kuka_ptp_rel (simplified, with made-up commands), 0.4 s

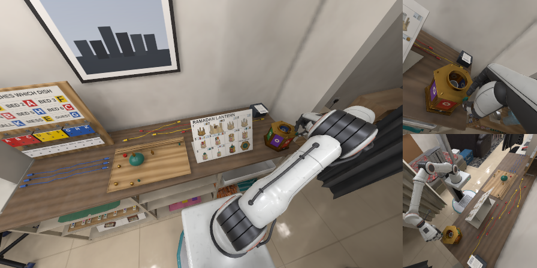R joints 71 45 71 32 61 -104, 432 -634 954, 9 -1 -100, 98 -18 9, 6, tips 21 47 177, 22 87 178, 9 62 98, -14 58 87, -31 56 79. Torso joints 531. Base. Head -15 48. Camera 17 133 1597, 65 -17 -74, -26 -97 0

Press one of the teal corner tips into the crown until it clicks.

GRIP(0.0)
SET_thumb({thumb_x 0.9, thumb_y 4.8, thumb_z 0.7})
SET_index({index_x 1.3, index_y -7.9, index_z 0.2})
SET_middle({middle_x 0.0, middle_y -0.3, middle_z 4.0})
SET_ring({ring_x 0.0, ring_y -0.5, ring_z 4.1})
SET_little({little_x 0.3, little_y -0.3, little_z 2.8})
